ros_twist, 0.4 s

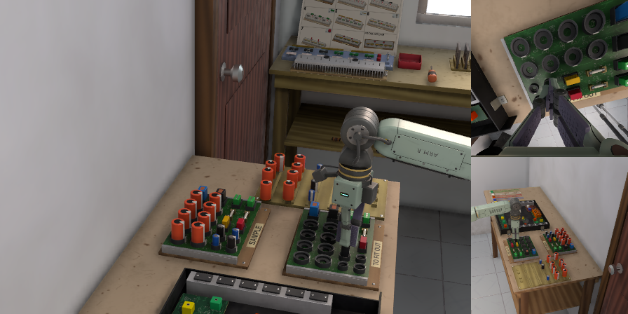R 808 -9 65, 1 0 -100, -84 -54 -1, 0. Base. Camera 1544 939 809, -40 -81 -43, -90 44 3

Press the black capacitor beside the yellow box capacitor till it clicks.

twist: {linear: {x: 0.003, y: -0.003, z: 0.048}, angular: {x: 0.00, y: -0.02, z: 0.00}}
gripper: {position: 0.000}
cmd_vel: {linear: {x: 0.000, y: 0.000}, angular: {z: 0.000}}
